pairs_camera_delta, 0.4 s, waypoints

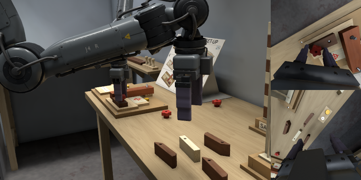R 124 38 671, 6 96 27, -41 27 -87, 94. L -58 25 1234, 6 96 27, 30 -27 91, 49. Base. Camera 1222, -6 -96 -27

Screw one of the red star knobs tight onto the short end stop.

L: position x=+0 y=+0 z=+0 rotation rx=-0.6 ry=-9.6 rz=-2.7 grip=-39 | base forward=+0 left=+0 turn_left=+0.0
